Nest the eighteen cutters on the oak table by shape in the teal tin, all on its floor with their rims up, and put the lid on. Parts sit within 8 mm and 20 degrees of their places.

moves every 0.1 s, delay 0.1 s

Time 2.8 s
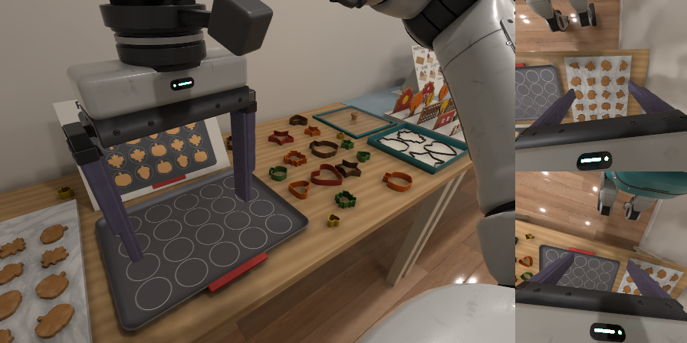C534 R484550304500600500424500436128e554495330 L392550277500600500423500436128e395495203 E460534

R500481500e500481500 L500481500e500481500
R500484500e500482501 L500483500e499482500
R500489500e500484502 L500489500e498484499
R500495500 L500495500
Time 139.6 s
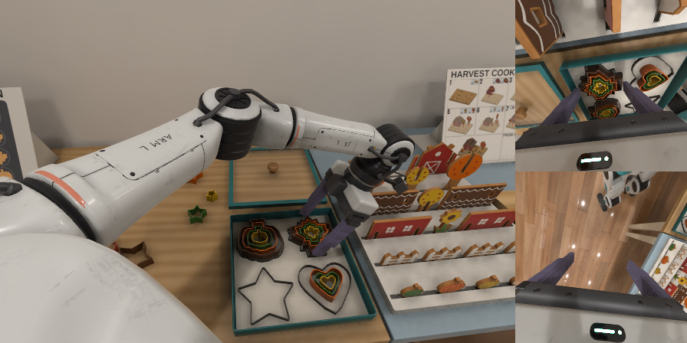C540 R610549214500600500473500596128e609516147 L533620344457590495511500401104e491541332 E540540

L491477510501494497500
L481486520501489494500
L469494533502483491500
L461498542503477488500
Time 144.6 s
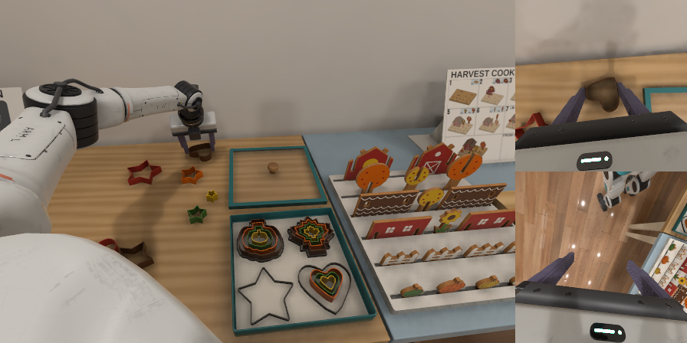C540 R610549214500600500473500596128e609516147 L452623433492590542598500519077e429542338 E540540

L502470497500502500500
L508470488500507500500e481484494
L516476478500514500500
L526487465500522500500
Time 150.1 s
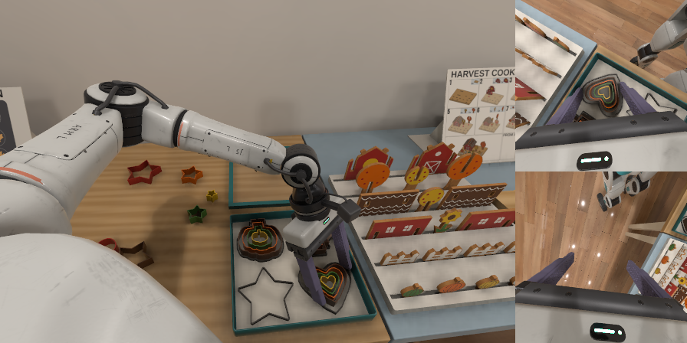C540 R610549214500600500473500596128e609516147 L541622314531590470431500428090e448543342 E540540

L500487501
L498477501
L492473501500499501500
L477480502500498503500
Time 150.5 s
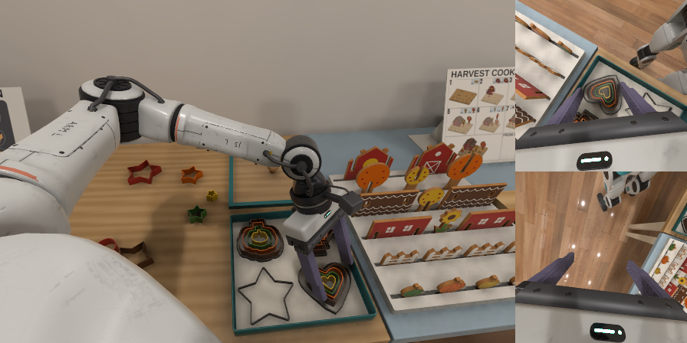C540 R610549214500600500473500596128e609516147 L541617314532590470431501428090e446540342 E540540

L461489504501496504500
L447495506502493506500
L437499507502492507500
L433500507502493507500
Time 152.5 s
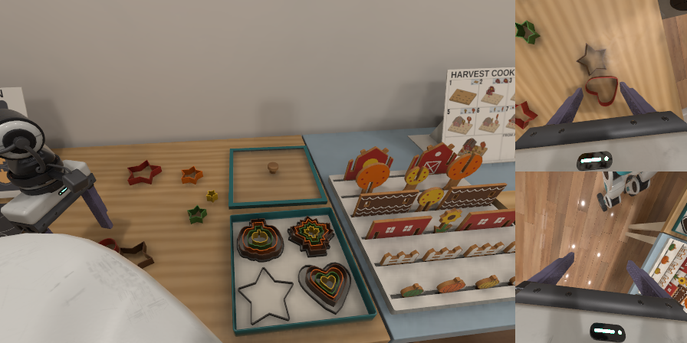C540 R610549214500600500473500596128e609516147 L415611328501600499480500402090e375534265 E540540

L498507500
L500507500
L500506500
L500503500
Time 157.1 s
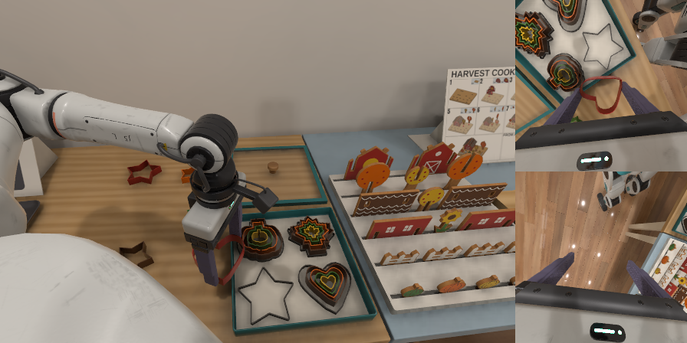C540 R610549214500600500473500596128e609516147 L490609320499600500465499406096e417535334 E540540

L568500493500504498500
L568500494500505499500
L565500494500504499500
L560500494500503499500
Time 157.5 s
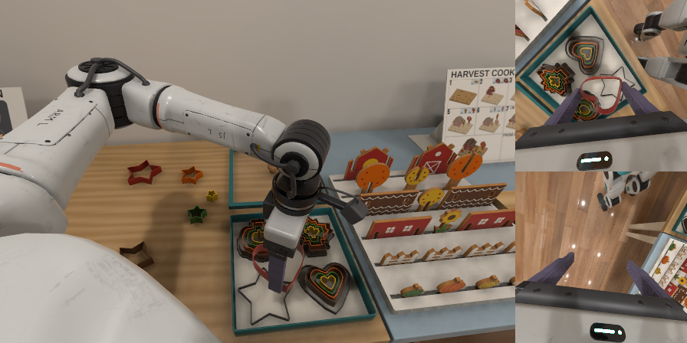C540 R610549214500600500473500596128e609516147 L519609317499600500459499409096e450535343 E540540

L547505497500503498500
L528512499
L513515501e512504497
L505513502501500499500
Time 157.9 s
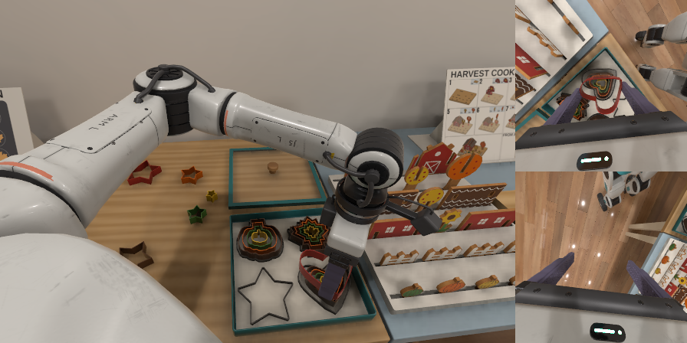C540 R610549214500600500473500596128e609516147 L539612314499600500455499411096e470537341 E540540

L501509501
hold
hold
hold
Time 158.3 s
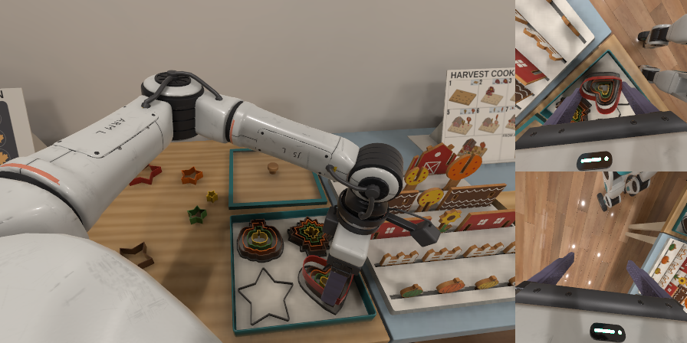C540 R610550214500600500473500596128e609516147 L541616314500600500455500411096e471538341 E540540

hold
hold
L499501501499501500500
L499503501
L499505500
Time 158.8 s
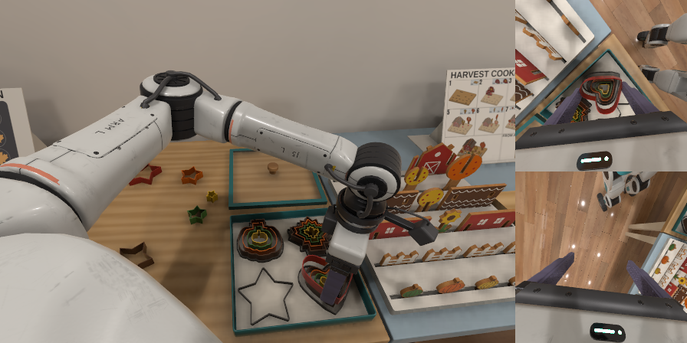C540 R610550214500600500473500596128e609516147 L540616315500600500454500411096e470539341 E540540

L500508500
L500510500
L500511500
L500510500
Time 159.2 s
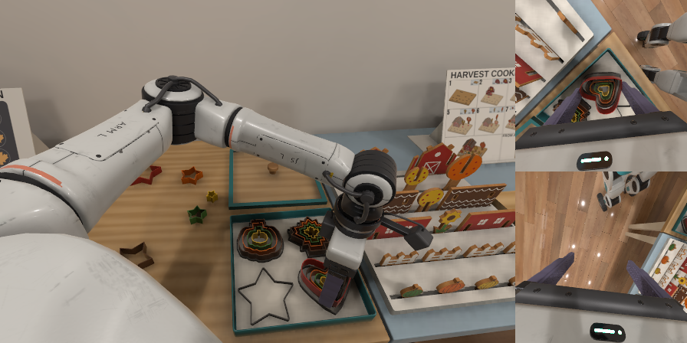C540 R610550214500600500473500596128e609516147 L540620315500600499454500411096e470540341 E540540

L500509500
L500507500
L501505500
hold
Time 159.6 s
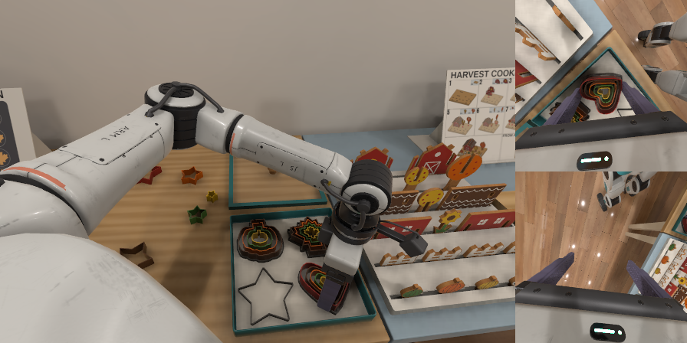C540 R610550214500600500473500596128e609516147 L540624315500600499454500411096e471542340 E540540

L500501500
hold
hold
L500501500500500500511
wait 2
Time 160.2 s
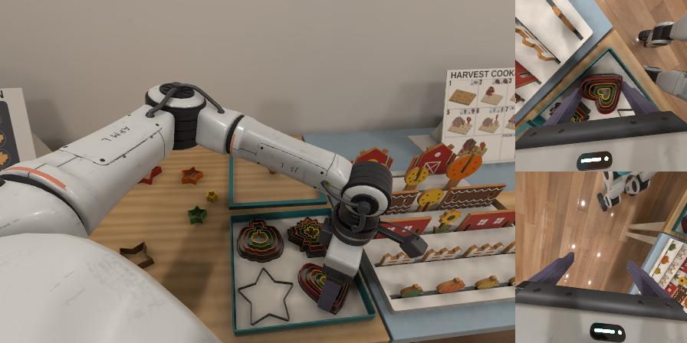C540 R610550214500600500473500596128e609516147 L540624315500600500454500411096e471543340 E540540

hold
hold
hold
L500497500
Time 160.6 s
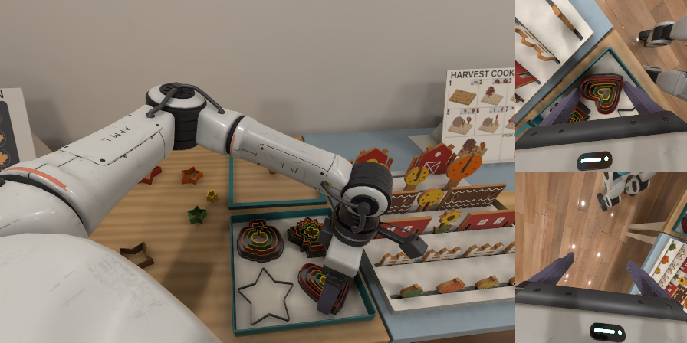C540 R610550214500600500473500596128e609516147 L540624315500600500454500411107e471543340 E540540

L500493500
L500485500
L499474501
L493472506
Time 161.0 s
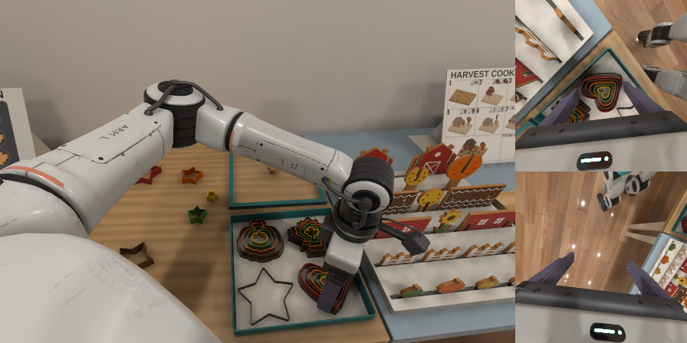C540 R610550214500600500473500596128e609516147 L540621315500600500454500411107e471541340 E540540

L483478515
L471487525500499501500
L461495535500498501500
L454499541499497500500
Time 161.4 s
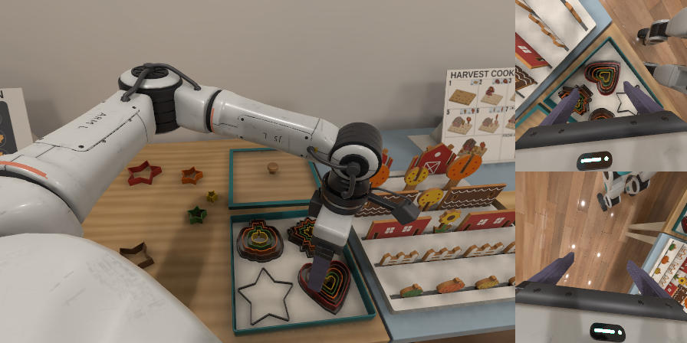C540 R610550214500600500473500596128e609516147 L533611321500600500455500411107e461536342 E540540

L452500543
L451501543500498501500
L452501543501498501500
L452500543501498501500
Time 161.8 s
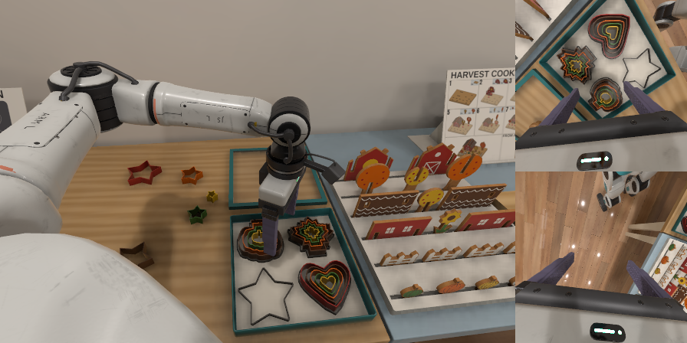C540 R610549214500600500473500596128e609516147 L512611340500600499458499409107e437536341 E540540

Re500501500 L452500543500497501500e463496487
L452500543e468496487
L452499543501498500500e472498487
L454500541501498500500
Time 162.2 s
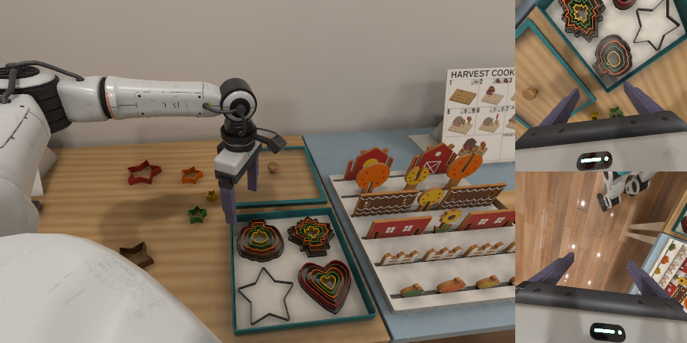C540 R610549214500600500473500596128e609516147 L491611359500600499461499408107e420535335 E540540

L458500537500498501500
L468500528500498501500
L481500517
L491502508
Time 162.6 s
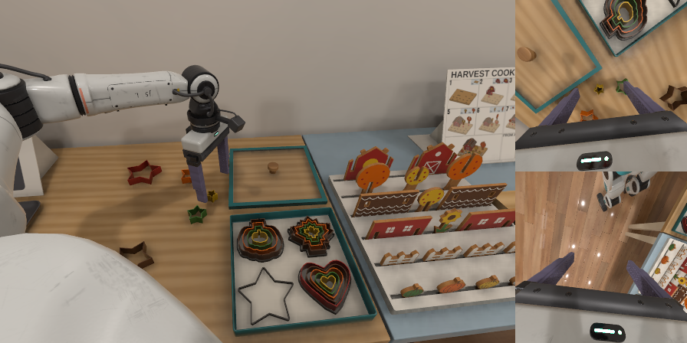C540 R610549214500600500473500596128e609516147 L473610375500600499464499407107e412535331 E540540

L498506502
L500508500
L501508500
L500505500
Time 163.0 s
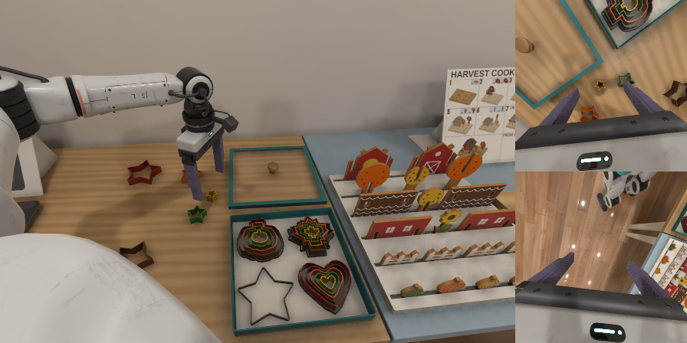C540 R610549214500600500473500596128e609516147 L470613377500600499464499407107e412535331 E540540

L500502500
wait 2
L500500500500500500460
L500501501500500500460
L500503501501501500460
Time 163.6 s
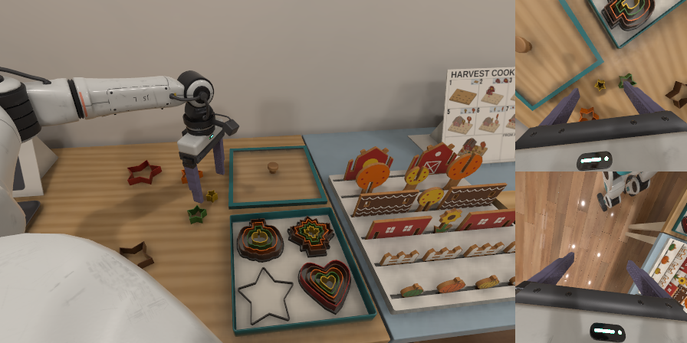C540 R610549214500600500473500596128e609516147 L470614377500600499464499407107e412536331 E540540

L501504501
L500506502500501500460
L500507502500501500477
L500509501
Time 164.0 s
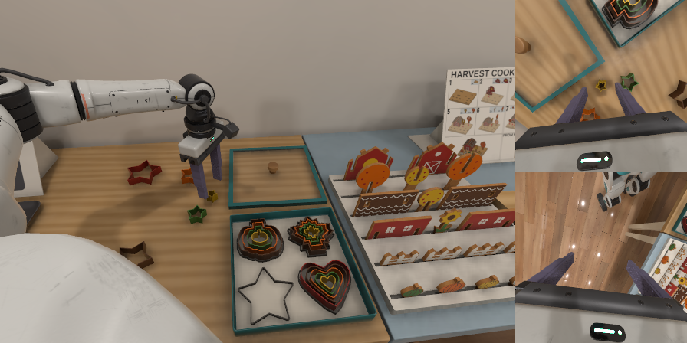C540 R610549214500600500473500596128e609516147 L470616378500600500462500407067e413536331 E540540

L500510500
L500511500
L499511500
L500511500
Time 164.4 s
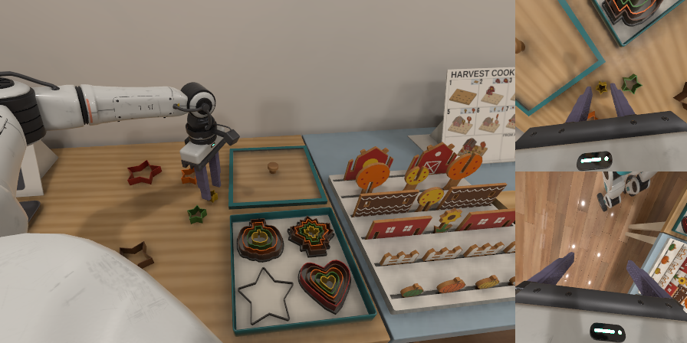C540 R610549214500600500473500596128e609516147 L471621378500600500462500407044e413537332 E540540

L500509500
L500506500
L500504500
hold
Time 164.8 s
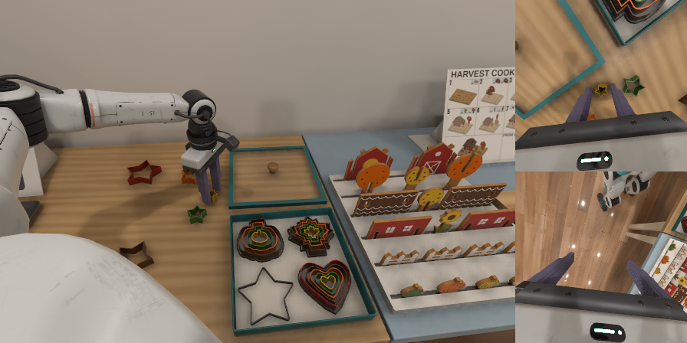C540 R610549214500600500473500596128e609516147 L470624378500600500462500407044e414538332 E540540

hold
L500500500
hold
L500500500500500500478
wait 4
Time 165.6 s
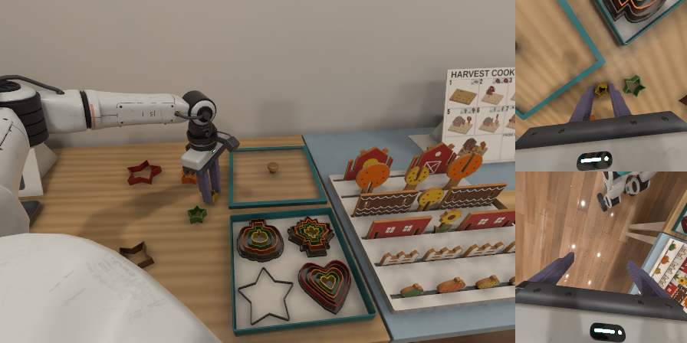C540 R610549214500600500473500596128e609516147 L470625378500600500462500407029e414538332 E540540

hold
L500499500500500500492
L500496500
L500490500
L500479499
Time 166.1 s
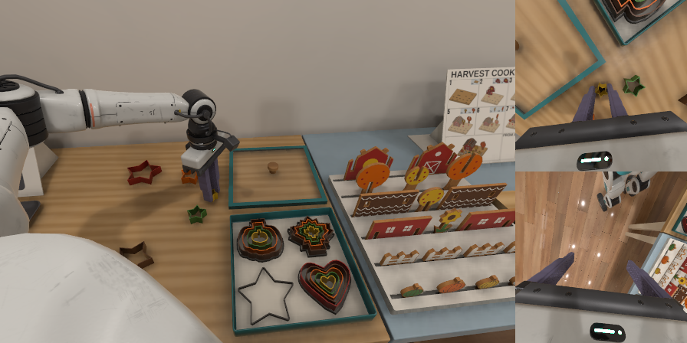C540 R610549214500600500473500596128e609516147 L470623378500600500462500407028e414538332 E540540

L502470497500501500500
L507470487500504500500
L514476474499508500500
L521486461499513500500
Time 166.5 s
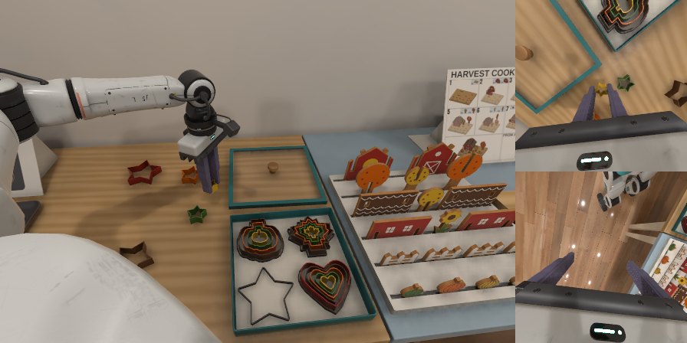C540 R610549214500600500473500596128e609516147 L473611374500600501458501409028e412536331 E540540

L527496450499516500500e500497501
L530500445499517500500e505498504
L530500443499518500500e510499507
L530500443499518500500e515499510
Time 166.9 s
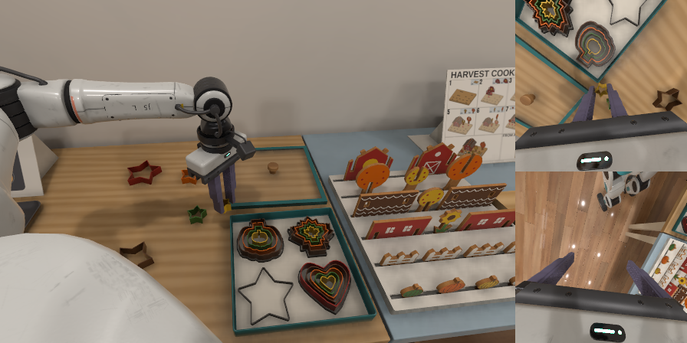C540 R610549214500600500473500596128e609516147 L485609352500600501437501422028e412534331 E540540

L531500443499518500500
L531501442499519500500
L530501443499518500500
L528501448499516499500
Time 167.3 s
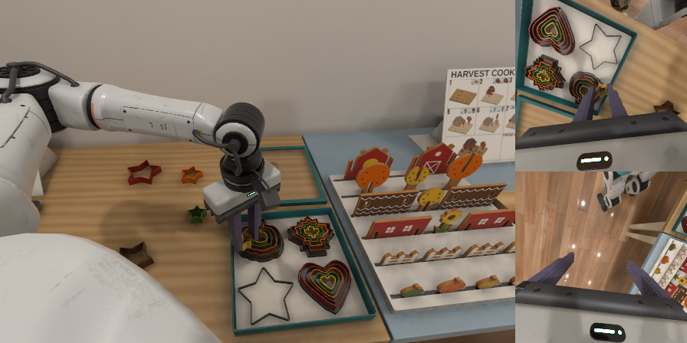C540 R610549214500600500473500596128e609516147 L498609326499600501418500443028e422535336 E540540

L525503455498514499500e539499512
L517509470498510500500e530502507
L509514485499505500500e517508503
L503515494e505508501
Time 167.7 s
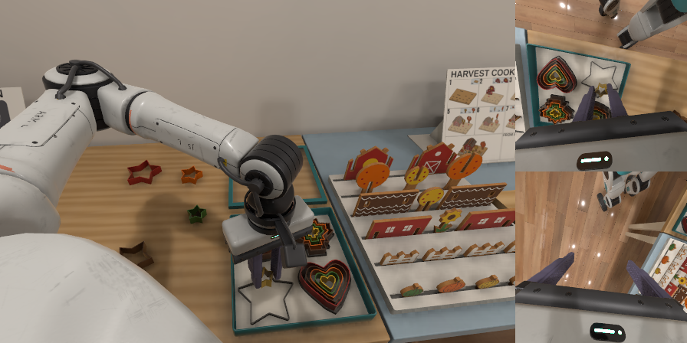C540 R610549214500600500473500596128e609516148 L507612310499600500409499459028e438536341 E540540

L500511498e501504500
L500505500
hold
hold
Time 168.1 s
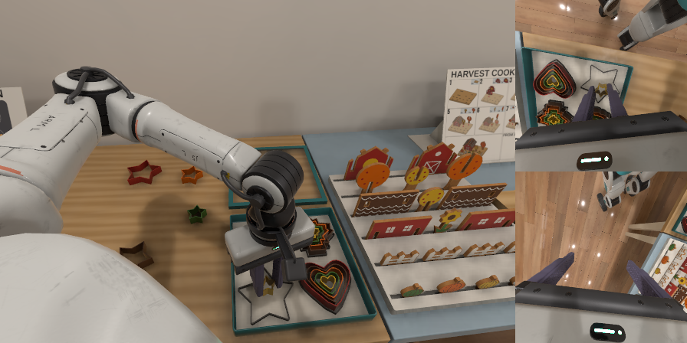C540 R610549214500600500473500596128e609516147 L507616309500600500409500459028e440538342 E540540

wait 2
L501501500
L501503500
L500505500
L500507500
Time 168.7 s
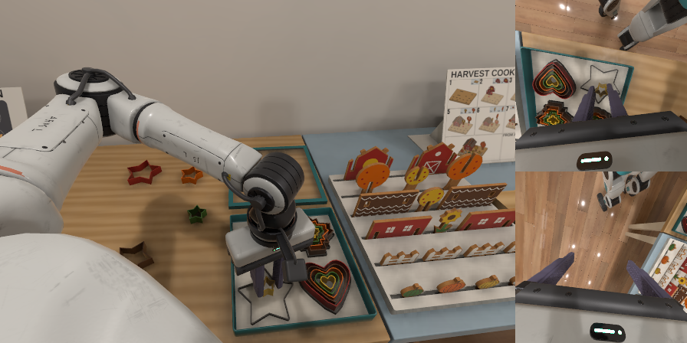C540 R610549214500600500473500596128e609516147 L507616309500600499409500459028e440538342 E540540

L500509500
L501511500
L501511500
L500510500
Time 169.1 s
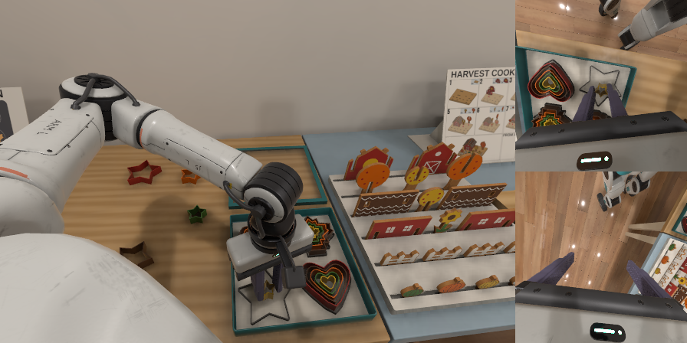C540 R610549214500600500473500596128e609516147 L507621309500600499409500459028e441540342 E540540

L500507500
L500504500
L500502500
hold
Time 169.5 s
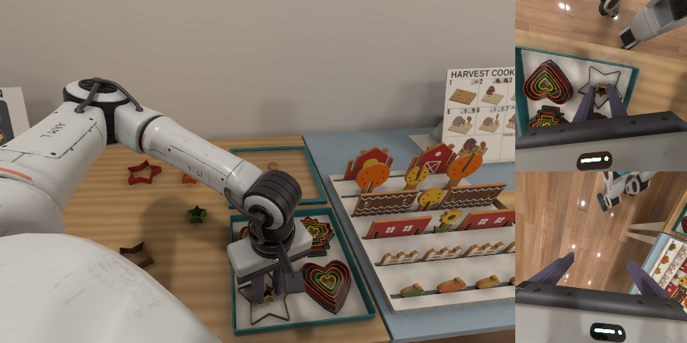C540 R610549214500600500473500596128e609516147 L507624309500600499409500459028e441541341 E540540

hold
L500500500500500500531
hold
hold
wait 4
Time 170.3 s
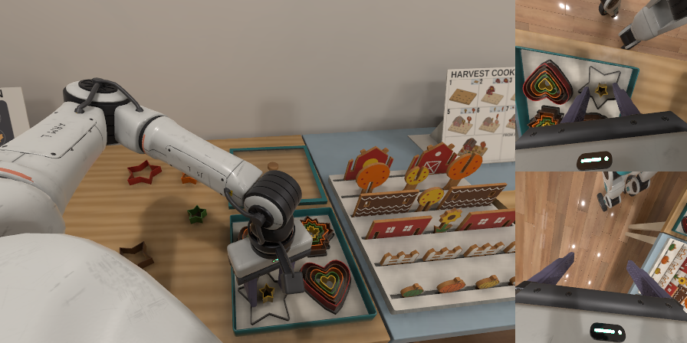C540 R610549214500600500473500596128e609516147 L507624309500600500409500459059e441541341 E540540

hold
L500498500
L500493500
L499484501
L499474501
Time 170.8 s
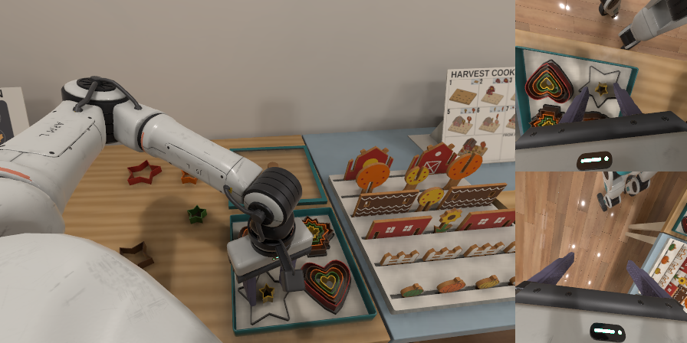C540 R610549214500600500473500596128e609516147 L507621309500600499409500459059e441541341 E540540

L493472508
L484479519500501500500
L474488531
L464496542
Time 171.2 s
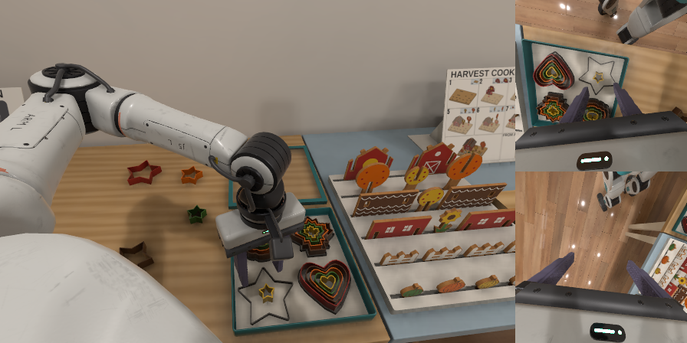C540 R610549214500600500473500596128e609516147 L502611315501600500408500460059e434536340 E540540

L459500549
L457500550
L457500550501501501500
L457501551
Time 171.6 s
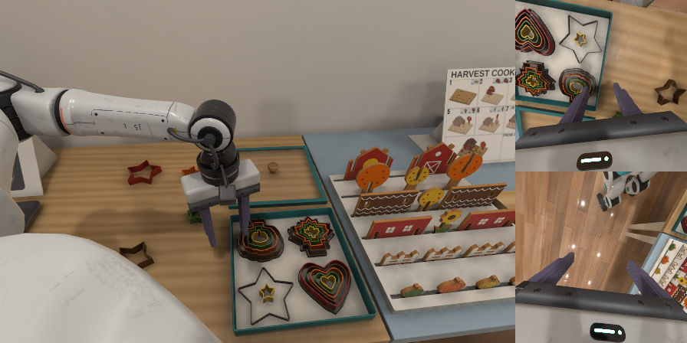C540 R610549214500600500473500596128e609516147 L484610336501600499408500460059e412535331 E540540

L458500549
L462500544501501500500
L471501534
L483501521
